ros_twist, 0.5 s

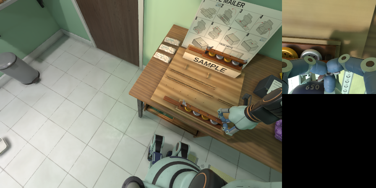R 244 -114 74, 0 0 -100, -61 -79 0, 7, tips 0 -11 131, 9 0 132, -12 9 132. Base. Camera 37 228 615, 39 12 -91, 29 -96 0

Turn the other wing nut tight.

twist: {linear: {x: -0.002, y: -0.002, z: 0.000}, angular: {x: -0.02, y: 0.00, z: -2.02}}
gripper: {position: 0.000}
thumb: {thumb_x: 0.000, thumb_y: 0.000, thumb_z: 0.000}
index: {index_x: 0.002, index_y: 0.000, index_z: 0.002}
middle: {middle_x: -0.004, middle_y: 0.002, middle_z: 0.003}
cmd_vel: {linear: {x: 0.000, y: 0.000}, angular: {z: 0.000}}
